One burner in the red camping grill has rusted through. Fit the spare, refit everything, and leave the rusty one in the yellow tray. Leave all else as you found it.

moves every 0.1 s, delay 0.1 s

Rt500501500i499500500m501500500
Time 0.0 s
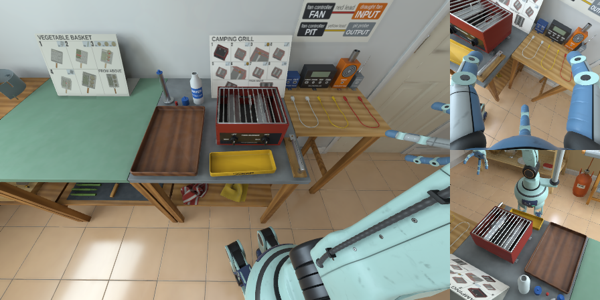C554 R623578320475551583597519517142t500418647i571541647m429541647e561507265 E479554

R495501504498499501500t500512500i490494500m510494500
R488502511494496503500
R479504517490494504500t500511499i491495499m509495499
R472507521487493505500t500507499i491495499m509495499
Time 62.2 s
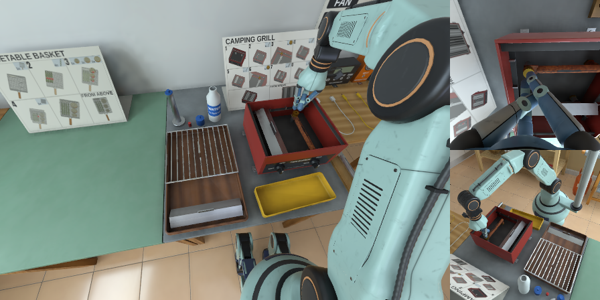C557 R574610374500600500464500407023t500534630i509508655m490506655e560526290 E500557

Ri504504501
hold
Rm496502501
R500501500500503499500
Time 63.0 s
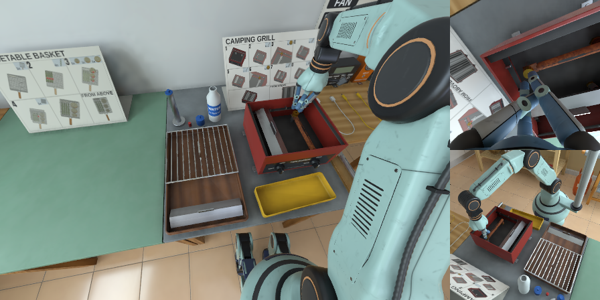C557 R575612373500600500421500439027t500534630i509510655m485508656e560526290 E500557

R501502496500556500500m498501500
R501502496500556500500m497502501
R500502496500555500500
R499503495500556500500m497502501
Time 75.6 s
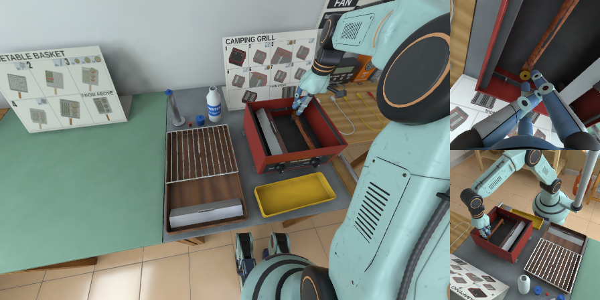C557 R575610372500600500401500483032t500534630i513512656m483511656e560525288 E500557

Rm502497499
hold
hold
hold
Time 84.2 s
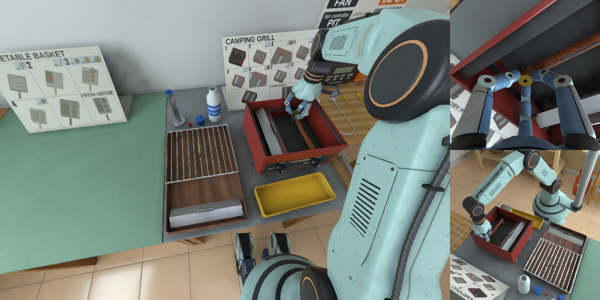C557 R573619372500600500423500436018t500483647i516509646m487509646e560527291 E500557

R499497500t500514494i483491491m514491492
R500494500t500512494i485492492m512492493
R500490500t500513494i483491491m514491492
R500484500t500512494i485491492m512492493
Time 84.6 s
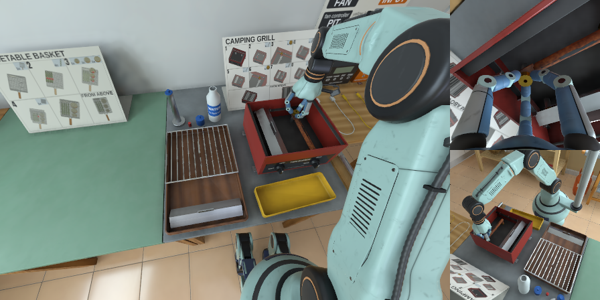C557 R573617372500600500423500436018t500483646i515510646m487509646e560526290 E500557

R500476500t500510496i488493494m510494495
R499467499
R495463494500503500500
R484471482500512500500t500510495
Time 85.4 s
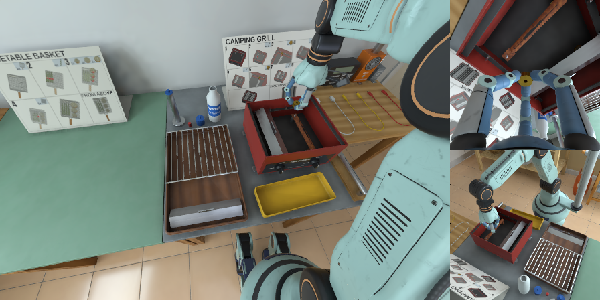C557 R560599359500600501406500465018t500483646i515510646m487510646e554514271 E500557

R460500458499529500500t500514493i482490490m515491491
R461500458499529500500
R461500458499529501500
R460500457500530501500
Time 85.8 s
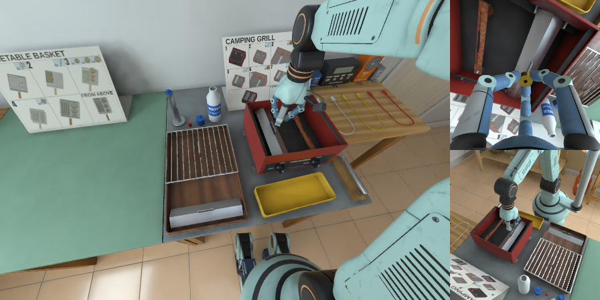C557 R542599340501600501400501508018t500484646i515510646m487510646e551508256 E500557

R460501457500530500500
R460501458499529500500
R460502458499529501500
R462509459499531501500
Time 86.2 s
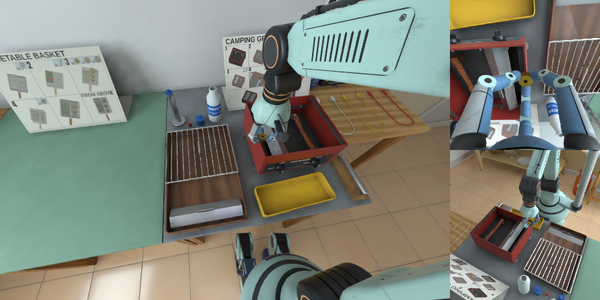C557 R525599322501600501413500550018t500484646i515510646m487510646e554505244 E500557

R464518463499532501500
R469533470499532501500
R475544476500530501500
R478549479500529501500
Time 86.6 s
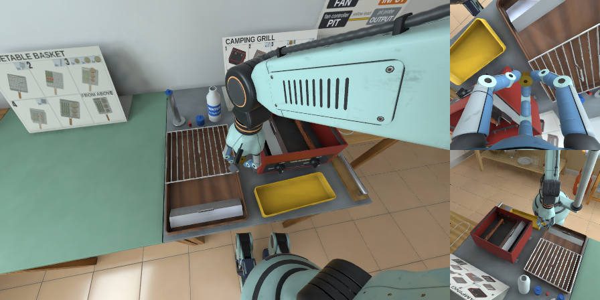C557 R510610307501600500446500584018t500484646i515510646m487510646e553505245 E500557

R481547482500527501500
R485538485500522501500
R489526490500515501500
R494513495500508501500m515492491
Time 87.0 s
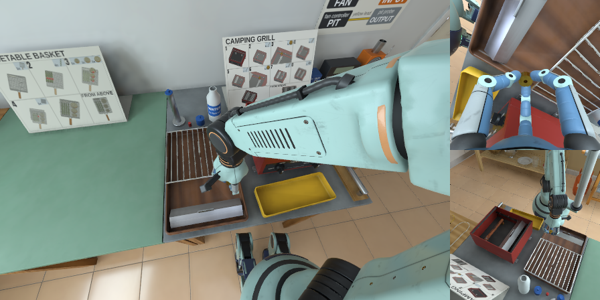C557 R503627299501600500479500598018t500484646i515510646m487510646e547507253 E500557

hold
R500501500t499511494i485491491m513494493
Rt499509496i487492493m510495495
R499502500t499509496
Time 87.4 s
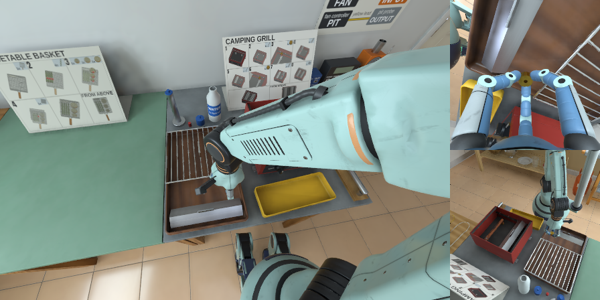C557 R502630299500600500483500599018t500484646i515510646m487510646e547507253 E500557

R496511500t499509496
R493520501t499509496i487493493
R493519501
R496514501500499501500t499511495i485492492m512494494
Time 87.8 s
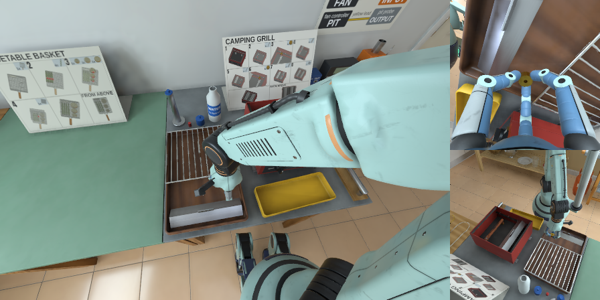C557 R500635299500600500483500599018t500483646i515510646m487510646e542509258 E500557

R499510500t499510496i486493493m510495496
R500508500500500500500t499507497i490494495m507496497
Rt500502499i497498499m503499499
R500501501t500499500i501500500m500500499
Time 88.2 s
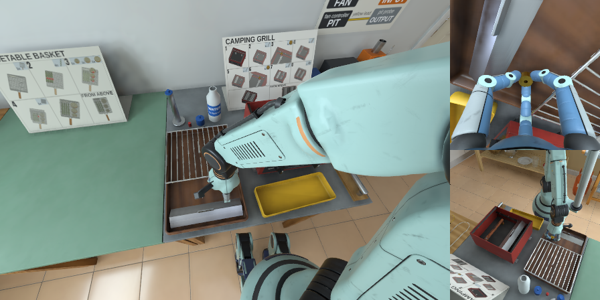C557 R499639299500600500483500598018t500484646i515510646m486510646e540510260 E500557

R500501500t500497500i503501500m498502500
Rt500495500i504502500m496502500
hold
R500501500m497502500
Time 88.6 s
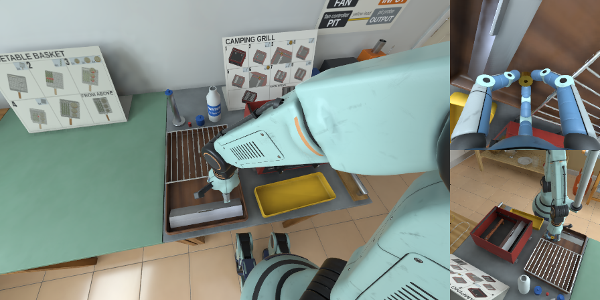C557 R499639299500600500483500598024t500480646i518511646m484512646e540510260 E500557

Ri503502500
Rt500498500
hold
Rm499501500
Rt500498501i501501501
hold
R500498500
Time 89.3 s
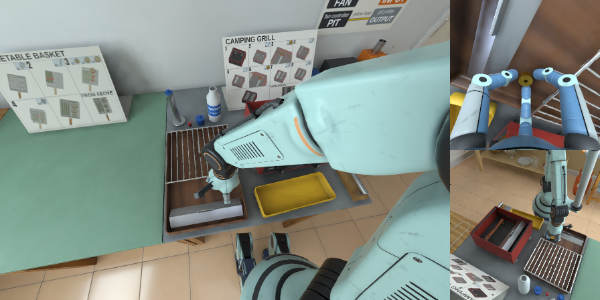C557 R499639299500600500483500598029t500478646i520513646m482513646e540510260 E500557

R500484500
R500468500i499499500m499499500
R501458500m499499501
R500455500m498499501
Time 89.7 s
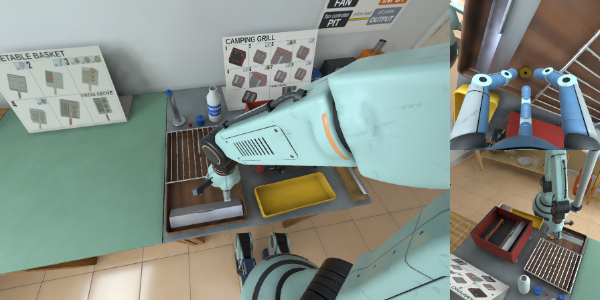C557 R499628299500600500483500598031t500476647i520513646m481513646e546507253 E500557

R500454500i500499500
R500455500
R500454500
R502455501499501500500t500494500i505503500m494503500
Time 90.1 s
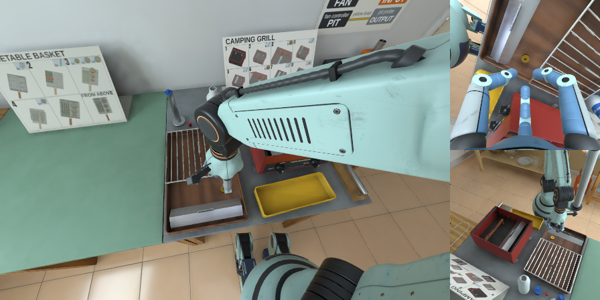C557 R499607299500600501483499598031t500476647i520512646m480512647e555505244 E500557

R510460506500506500500t500493500i506503500
R520467512502512499500
R535485520504520499500
R547501527505527500500
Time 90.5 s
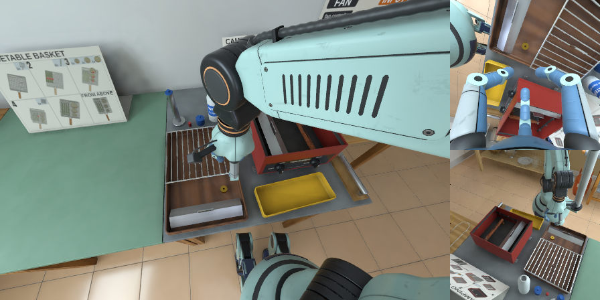C557 R508594305500600503500497600044t500470647i526515646m475515647e560504237 E500557

R552508530505530501500
R552510530506530501500
R552510530506530501500
R554510531506531502500
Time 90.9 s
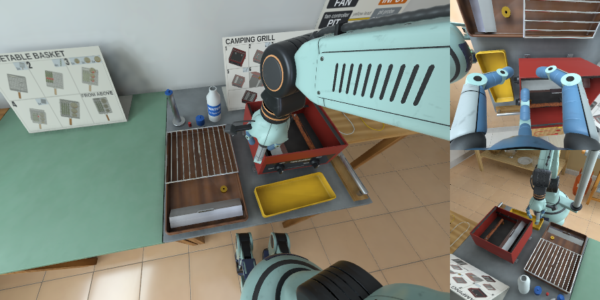C557 R531598318500599511544491589044t500470647i526515646m474515647e556504233 E500557

R553509531507530503500
R553510531507530503500
R552510531507530503500
R553510531507530504500
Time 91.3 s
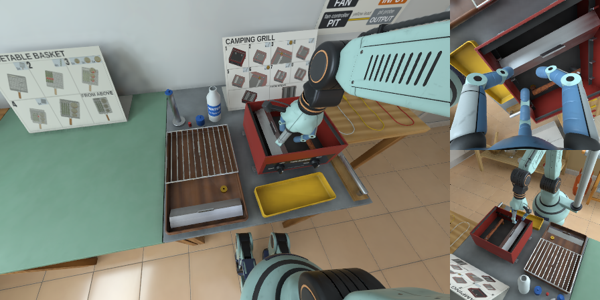C557 R554602331501598519579488560044t500470647i526515646m474515647e552504239 E500557

R552509531507530505500
R549509529506528505500
R540508524505523504500
R529506517504516503500
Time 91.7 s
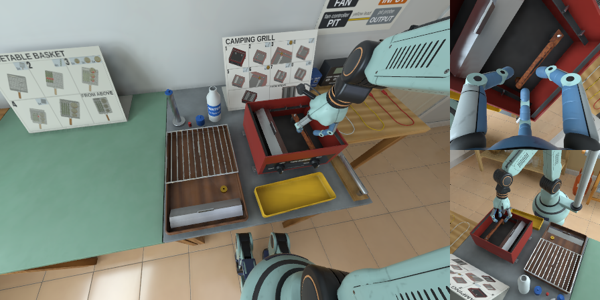C557 R575605343502597526597492523044t500470647i526515646m474515647e553506250 E500557

R515503509503508501500
hold
hold
hold
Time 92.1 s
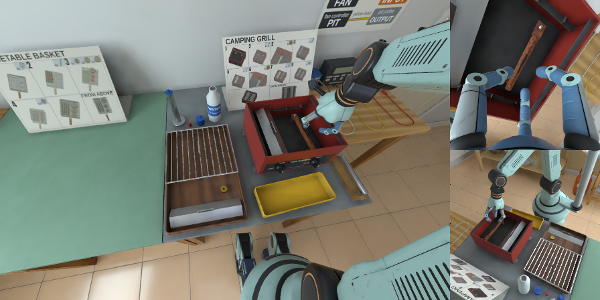C557 R579606345503596528598493516044t500470647i526515646m474515647e554507252 E500557

R500500500500500500500
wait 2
R501513504
R501526508
R501528509
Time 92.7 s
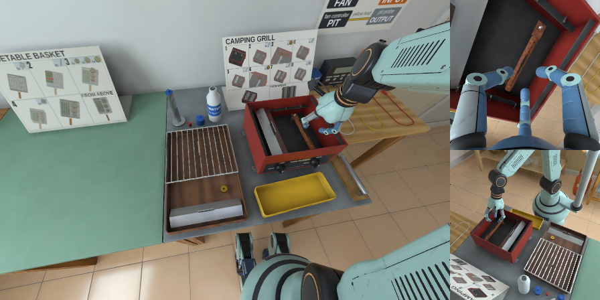C557 R579609346503596528598493516044t500470647i526515646m474515647e555508257 E500557

R501523507
R501518504
R501514504
R500512504
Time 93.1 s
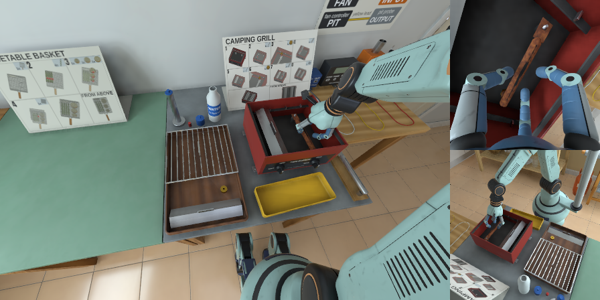C557 R580619349503596528598493516044t500470647i526515646m474515647e557510262 E500557

R500512503
R500507502
hold
hold
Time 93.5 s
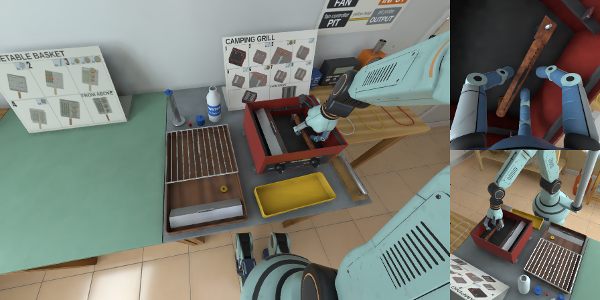C557 R580623350503596528598493516044t500470647i526515646m474515647e557511265 E500557

Rt500505500i496498500m504497500
hold
Rt500505500m504497500
Rt500505500i496498500m505497500
Rt500505500i496498500
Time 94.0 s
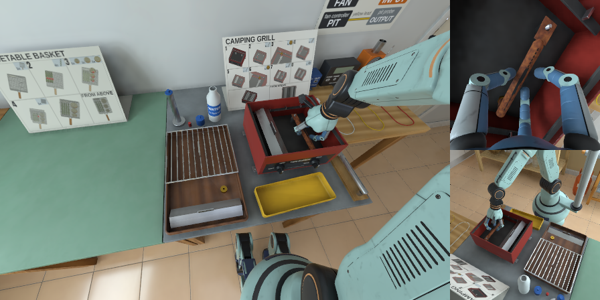C557 R580623350503596528598493516035t500474647i523513646m478512647e557511265 E500557

Rt500500499i496498500m505498500
Rt500499499i496498500m505498500
Ri496498500m505497500
Ri496498500m505497500
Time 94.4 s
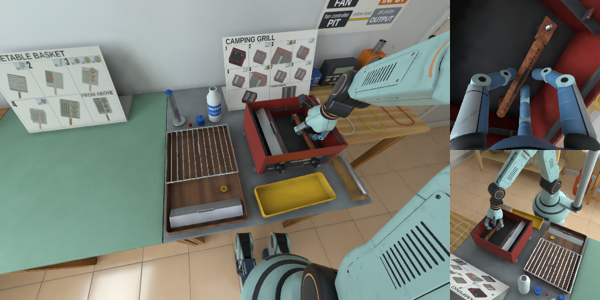C557 R579623350503596528598493516028t500474646i518511646m483510647e557511265 E500557

Ri496497500m505497500
Ri496497500m505497500
Ri496497500m505497500
Ri496498500m505497500
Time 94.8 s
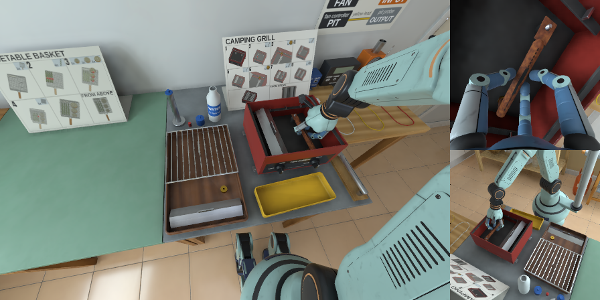C557 R580623350503596528598492516020t500474646i514508647m489507647e557511265 E500557

Ri496498500m505497499
Ri496498500m501499499
Ri496497500
Ri495497500
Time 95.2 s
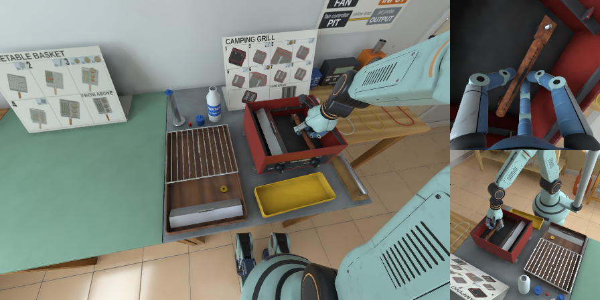C557 R580623350503596528598492516015t500474646i510506647m492505647e557511265 E500557

Ri499499499m502498499
Rt500505499i496497497m506496497
Rt500508497i493495494m509494495
hold
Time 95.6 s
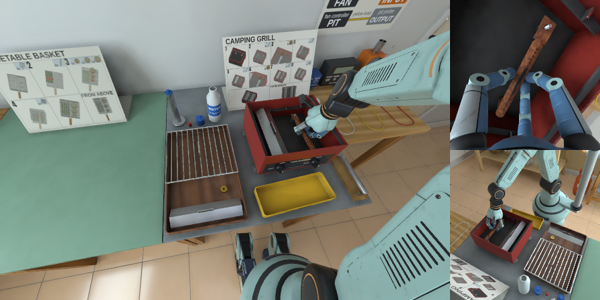C557 R580623350503596528598493516013t500474647i507505646m493504646e557511265 E500557

Ri494495496m507495496
Rt500507498
hold
hold
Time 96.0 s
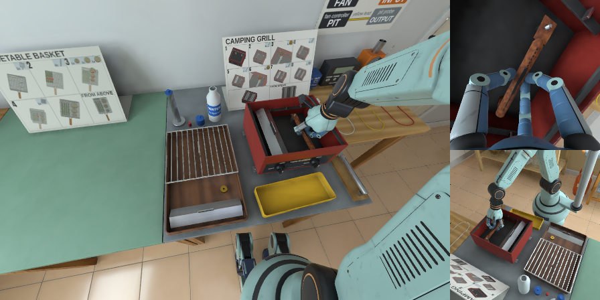C557 R580623350503596528598492516011t500475646i507504646m494504646e557511265 E500557

R500495500
R500490500
R500487500
R500483500
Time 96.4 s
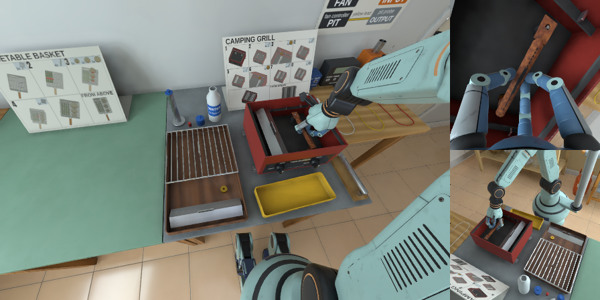C557 R580619350503596528598492516011t500475647i507504646m494504646e557510263 E500557

R500473500500501500500i495495497m505495496
R500463499500500500500
R499459495499496499500
R498460490498492498500
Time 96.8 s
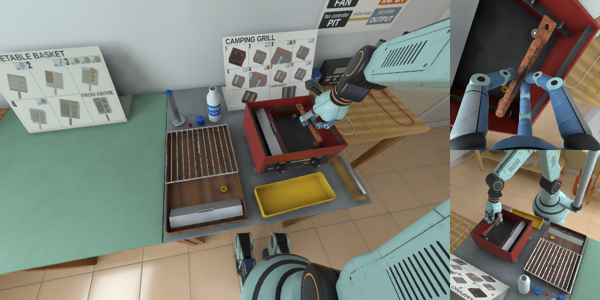C557 R579605349503596528598492518011t500474647i507504646m494504646e555508256 E500557

R495471479497481497500
R491484468495470496500
R489492462494465496500i496495497m505495497
R489496462495465497500
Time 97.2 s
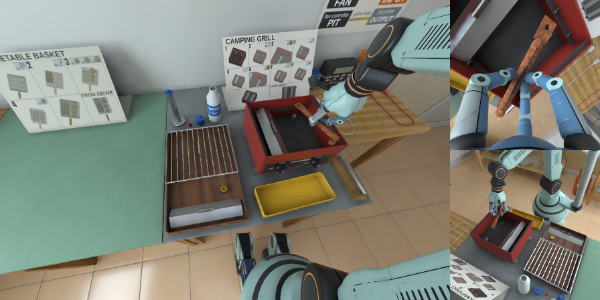C557 R576596337498597523583489554011t500474647i507504646m494504646e552505244 E500557

R489497461496464497500
R489497461496464498500
R490496462496464499500
R490497461496463499500
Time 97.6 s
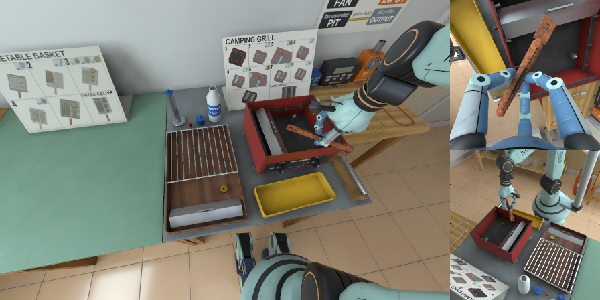C557 R571594320492598515543490590011t500474647i507504646m494504646e548504233 E500557

R489497462497464500500
R489498462498465501500
R490507465499467501500t500508497i497495498m504494497
R491518470499471501500
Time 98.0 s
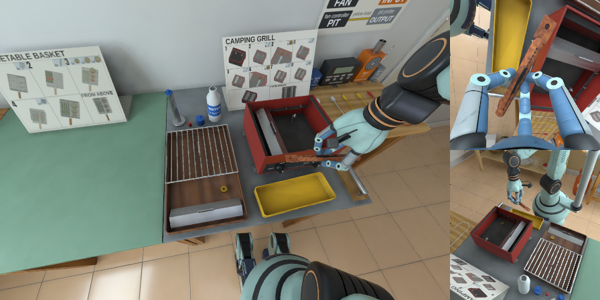C557 R566594304486599508493491599011t500474647i507504646m494504646e543504223 E500557

R494531482499482501500
R498541493499492501500
R500544499
R500544500
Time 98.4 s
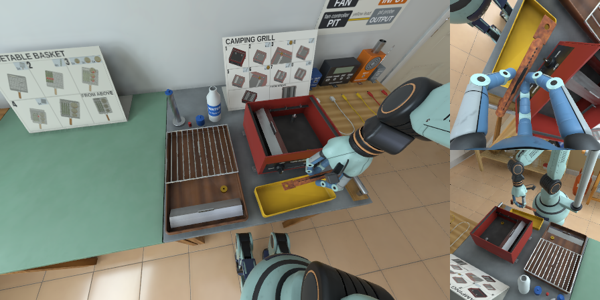C557 R564611299484599504476492597011t500474647i507504646m494503646e545504227 E500557

R500536499
R500527499
R500514500
R500504500
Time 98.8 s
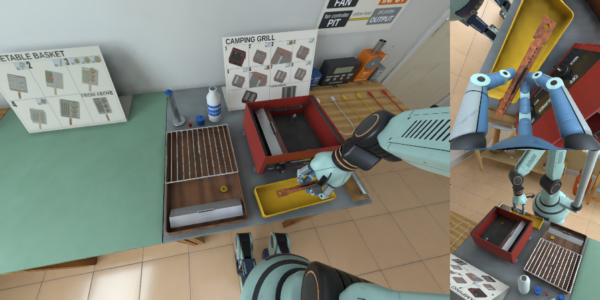C557 R564623299484599504476492597011t500474647i507504646m494503646e548504235 E500557

hold
hold
R501513501500501499500
R502524501499501499500
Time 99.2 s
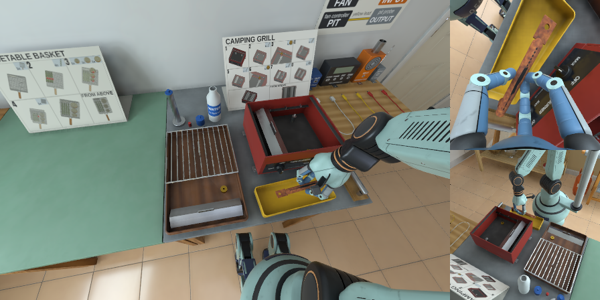C557 R565625299485599504477492597011t500474647i507504646m494503646e549504237 E500557

R502524501499501499500
R502519501
R501514500
R500511500m503494498
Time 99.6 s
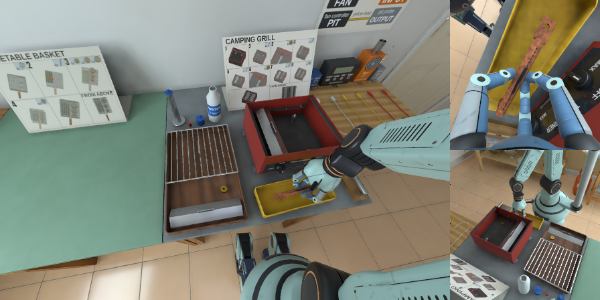C557 R565634299485599503477493597011t500474647i507504646m494503646e552505245 E500557

R500510500
R500509500t500506497i498496498m502496498
R500506500t500502499i499499499m501499499
R500502500499500500500t500499500i501501500m499501499
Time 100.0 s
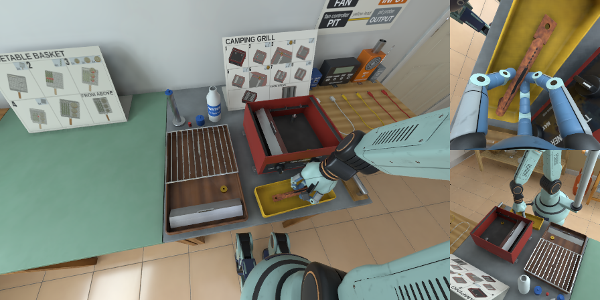C557 R565638299485599503477493597012t500474646i507504646m493503646e553506249 E500557

Rt500497500i503502500m497502500
R500500500t500495500i505502500m495502500
Rt500491500i518510500m482510500
Rt500494500i515508500m485509500
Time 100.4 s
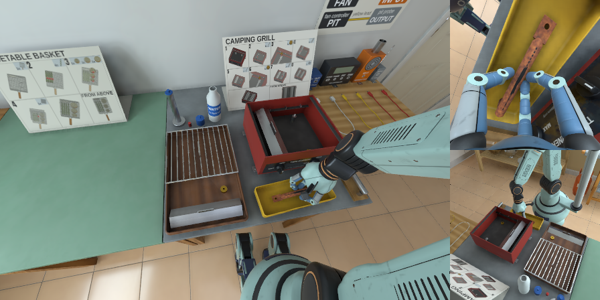C557 R565638299485599502477494597024t500468647i513507646m488507646e553506249 E500557

Rt500501500i511507501m488507501
Rt500507500
Rt500507500
hold
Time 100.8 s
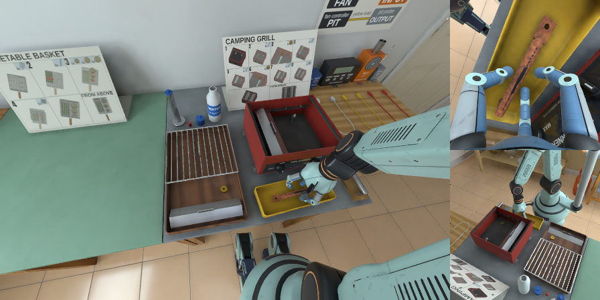C557 R565638299485599502477494597039t500471647i524514647m476514647e553506249 E500557

hold
hold
hold
hold
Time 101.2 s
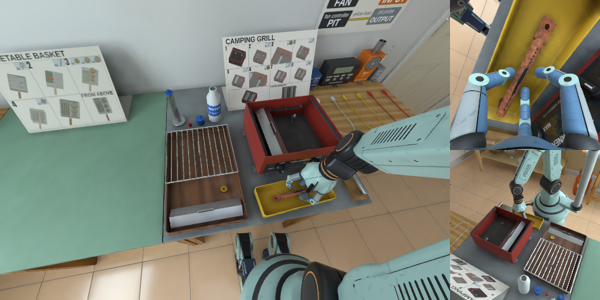C557 R565638299485599502477494597039t500473647i524514647m476514647e553506249 E500557

R500486500
R502471500500502500500t500497500i503501500m497502500
R511465501501510499500
R521468503500519499500i502501500m498501500
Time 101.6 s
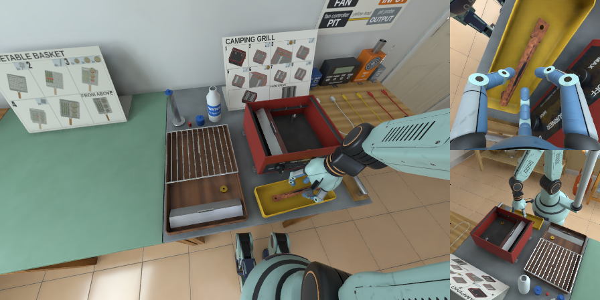C557 R567628299486599504484493598043t500470647i525514647m475515647e550504240 E500557

R530476505500526499500
R535483507501530499500
R536486506501532500500
R536486506502533501500
